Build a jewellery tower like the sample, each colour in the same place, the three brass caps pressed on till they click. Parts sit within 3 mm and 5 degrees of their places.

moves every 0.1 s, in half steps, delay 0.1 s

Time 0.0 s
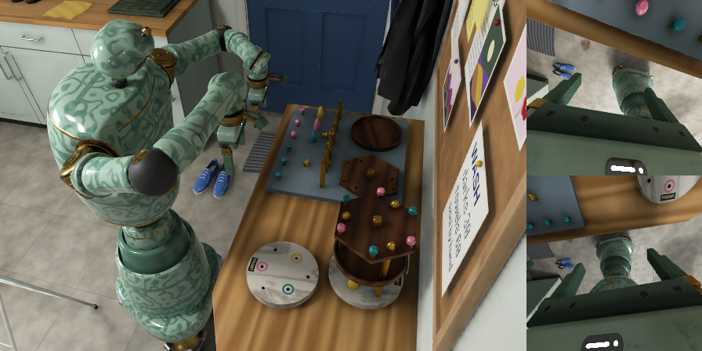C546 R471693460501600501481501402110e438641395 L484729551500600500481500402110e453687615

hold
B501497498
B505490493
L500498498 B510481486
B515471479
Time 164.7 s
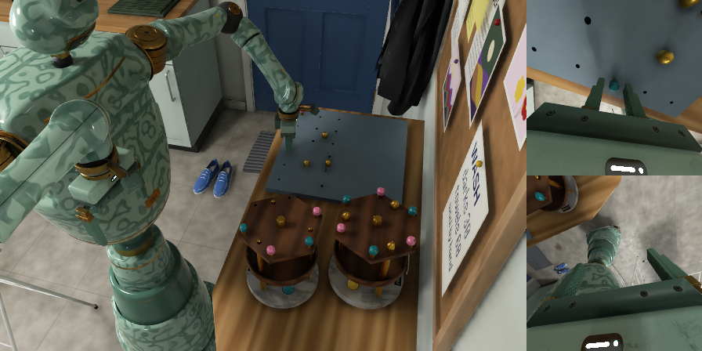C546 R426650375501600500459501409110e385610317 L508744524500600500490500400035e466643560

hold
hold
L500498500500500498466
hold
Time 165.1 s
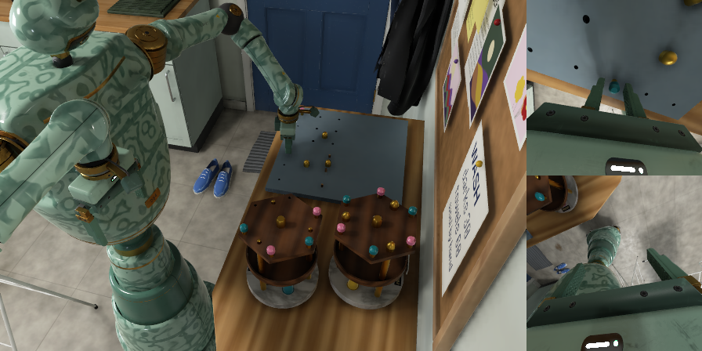C546 R426649375501600500459501409110e385610317 L508745524500600500490500400035e465643560

L500500500500500500500
hold
L498498500
L498486500
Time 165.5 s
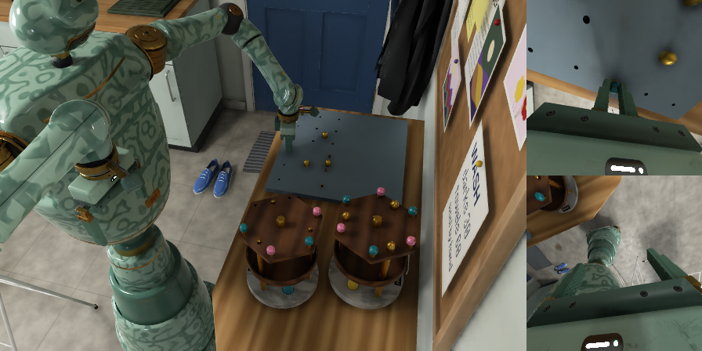C546 R426649375501600500459501409110e385610317 L508744524500600499490499400017e465643560

L500472498
L499462488500502500500
L500456474500504500500
L499446450500506500500
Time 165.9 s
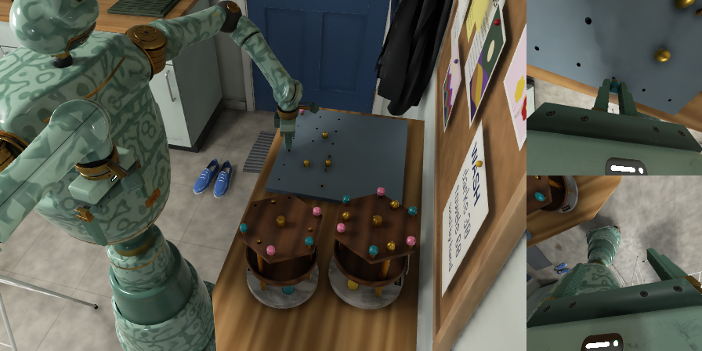C546 R426649375501600500459501409110e385610317 L508738522501600499489499401017e464641562

L499438428500508500500
L500434412500508500500
L499436408500510502500
L499436406500510502500
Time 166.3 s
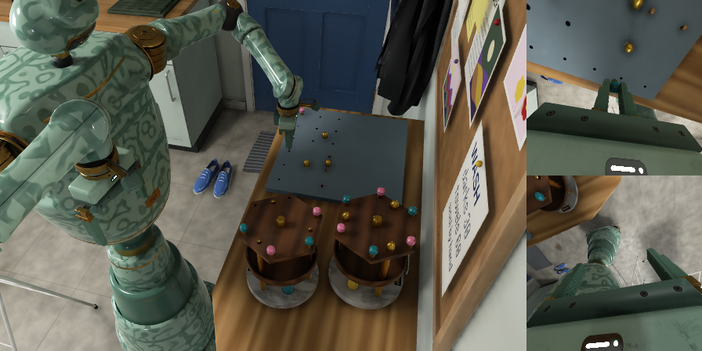C546 R426650375501600500459500409110e385610317 L508726507501600500484500401017e469640558

L497436406500510500500e544486458
L497436406500510500500e546480453
L497438406500510500500e549480443
L499438404500508500500
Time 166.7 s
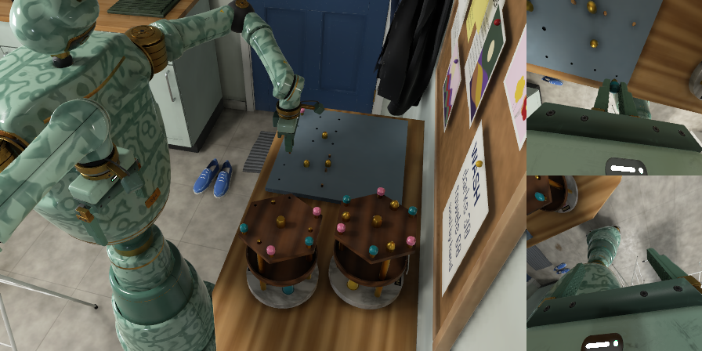C546 R426650375501600500459500409110e385610317 L507714490501600500477500403017e476638551

L499438402498510500500
L497444402498510500500
L496452398500510500500
L496458396500508500500
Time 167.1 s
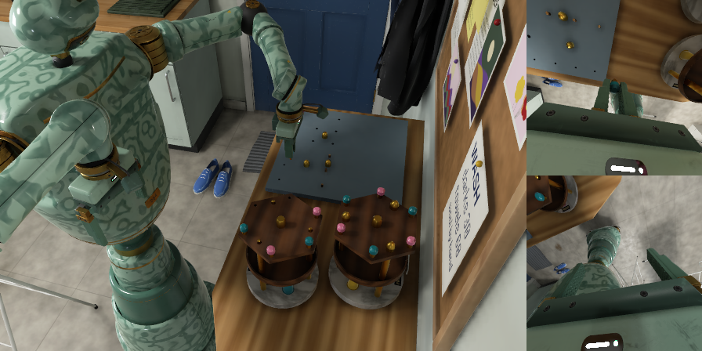C546 R426650375501600500459500409110e385610317 L507700467500600500470500405017e488632533

L496460394500510500500
L494464392498510500500
L494468394498510500500
L492472398498510500500
